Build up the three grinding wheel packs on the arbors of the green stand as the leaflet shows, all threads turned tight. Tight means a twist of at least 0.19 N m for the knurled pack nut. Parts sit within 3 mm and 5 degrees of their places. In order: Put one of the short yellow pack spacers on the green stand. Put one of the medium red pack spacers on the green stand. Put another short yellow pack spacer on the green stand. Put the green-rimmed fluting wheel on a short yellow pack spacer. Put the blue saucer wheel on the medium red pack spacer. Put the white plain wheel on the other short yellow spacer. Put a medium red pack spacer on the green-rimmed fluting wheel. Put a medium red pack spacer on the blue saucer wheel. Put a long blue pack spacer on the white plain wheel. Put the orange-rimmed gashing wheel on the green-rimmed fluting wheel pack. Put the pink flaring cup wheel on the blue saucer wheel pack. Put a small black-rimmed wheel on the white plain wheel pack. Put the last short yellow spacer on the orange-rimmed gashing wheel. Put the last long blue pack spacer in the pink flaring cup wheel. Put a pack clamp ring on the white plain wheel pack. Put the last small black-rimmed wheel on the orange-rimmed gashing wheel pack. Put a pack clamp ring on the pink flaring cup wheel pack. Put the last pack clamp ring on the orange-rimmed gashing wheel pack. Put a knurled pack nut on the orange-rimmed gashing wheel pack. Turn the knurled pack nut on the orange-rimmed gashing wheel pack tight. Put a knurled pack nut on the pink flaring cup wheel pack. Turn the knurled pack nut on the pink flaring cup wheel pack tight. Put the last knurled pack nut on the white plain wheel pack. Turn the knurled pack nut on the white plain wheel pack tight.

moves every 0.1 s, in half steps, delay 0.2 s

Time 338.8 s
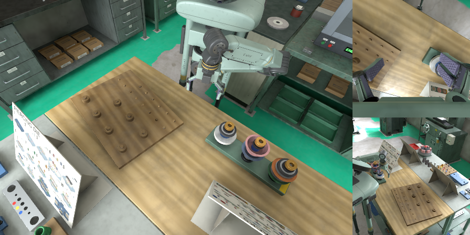C555 R537652393500600500597500474120e615629418

hold
hold
hold
hold
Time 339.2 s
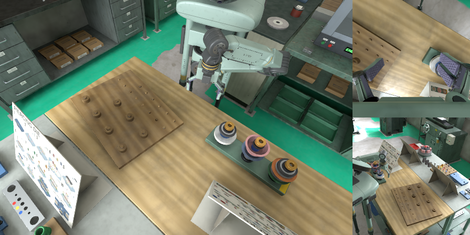C555 R537652393500600500597500474120e615629418

hold
hold
hold
hold
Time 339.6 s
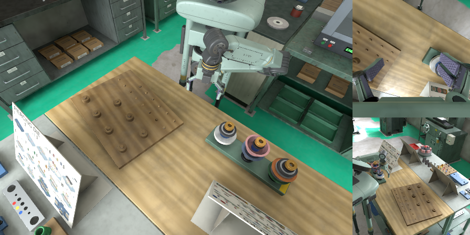C555 R537652393500600500597500474120e615629418

done
